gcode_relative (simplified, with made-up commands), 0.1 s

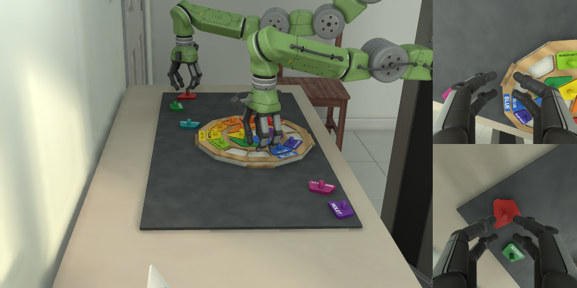R 560 -550 58, 0 1 -100, -61 79 1, 27, tips 18 -21 147, 18 22 147, -18 21 146, -18 -21 146. L 605 38 88, 0 0 -100, 0 -100 0, 27, tips 18 21 146, 18 -21 147, -18 -21 146, -18 21 146. Base. Camera 1261 1057 632, -42 -81 -42, -89 45 2

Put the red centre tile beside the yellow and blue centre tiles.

T1 G91 G1 X0.0 Y0.0 Z0.0 A0.0 B0.0 C0.0 S26.8
T2 G91 G1 X0.0 Y0.0 Z0.0 A0.0 B0.0 C0.0 S26.1
